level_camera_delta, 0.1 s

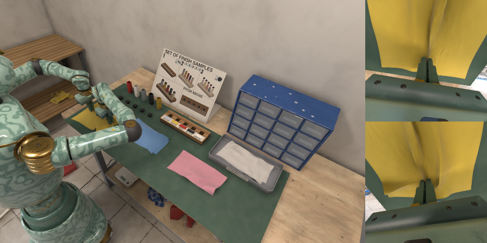R -354 862 811, 0 100 -1, 61 1 79, 3. L -486 862 909, 0 100 0, -61 0 -79, 2. Base. Camera 884, 3 72 69, 100 -5 0

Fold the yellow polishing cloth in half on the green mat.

R500489500501501500503 L500489500501500500501 B500500500
